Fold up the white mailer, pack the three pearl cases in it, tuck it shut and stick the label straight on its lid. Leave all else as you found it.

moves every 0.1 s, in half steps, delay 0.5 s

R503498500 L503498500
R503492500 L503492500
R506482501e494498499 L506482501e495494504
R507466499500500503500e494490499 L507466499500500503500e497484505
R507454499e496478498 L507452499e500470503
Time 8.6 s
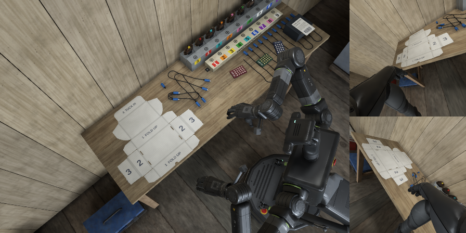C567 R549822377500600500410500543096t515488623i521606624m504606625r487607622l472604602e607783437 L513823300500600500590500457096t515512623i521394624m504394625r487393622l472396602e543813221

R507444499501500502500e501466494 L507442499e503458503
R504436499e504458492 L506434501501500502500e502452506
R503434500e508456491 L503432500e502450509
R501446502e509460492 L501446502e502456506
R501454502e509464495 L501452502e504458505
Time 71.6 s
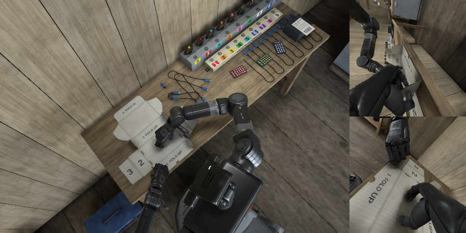C567 R454866366499600501420500440045t515516625i523577626m506576625r490540566l479539559e547819397 L443863327453571553427502431006t517469606i518441608m506456574r490460566l478461560e423832214

L498498504495500494500t501484493i502511492m500500497r500500497l501499498
L495496507485500484500t503478487i504516487l501500497
Ri500496500 L492490512474500474500t503478487i503515489m500500497r500500497l501500497
Rt504507500 L487488516469500471500t503477486i503516488m500500497r500500497
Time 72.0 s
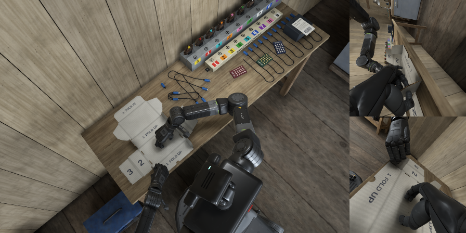C567 R454866366499600501420500440044t515517625i524575625m506576625r490540566l479539559e547819397 L443863327453571553427502431002t517469607i519447608m506456574r490460566l478461560e423832214

L484486518466500471500m500500497r500500497l500500498
Ri500497500 L481488521466500471500m500500497r500500497l500500498
Rt504507500 L479488522466500471500i504517487m500500497r500500497l500500498
L478490523469500471500
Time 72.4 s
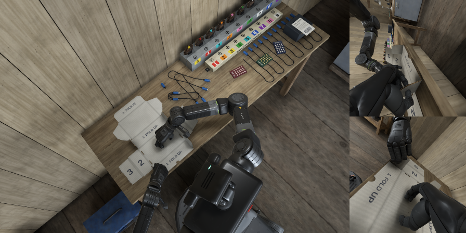C567 R454866366499600501420499440044t515516624i524575625m506576625r490540566l479539559e547819397 L442863327457576548428503431000t518465606i520450605m506455572r490460564l479461557e421831215

L477492526469500471500m500500497r500499497l500499498
L476494527469500471500
L476496527468500469500
L474500526468500469500m500500497r499499499l500499499
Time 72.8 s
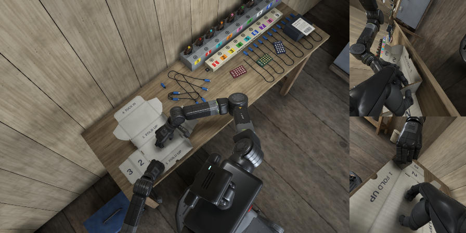C567 R454866366499600501420499440044t515517624i524576625m506577625r490540566l479539559e547819397 L441861329472591530428501431000t518464606i520450606m506454569r490460560l479461554e414825225

L476504524466498471500
L477506526467498472500
Rt503507500 L477508526467498472500m500501498r500498499l500499499
L479512525469500471500
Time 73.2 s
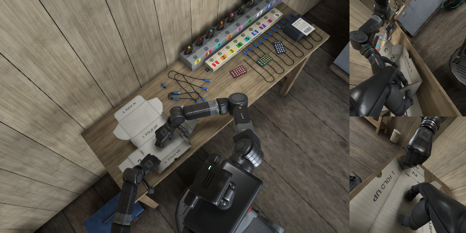C567 R454866366499600501420500441044t515517624i524576625m506577625r490540566l479539559e547819397 L438860332490599511428501431000t518464606i520451606m506453567r491459557l479460552e411821236

L478514523469500471500
L479518522469500471500
L481520521467498472500
L482522519467498472500
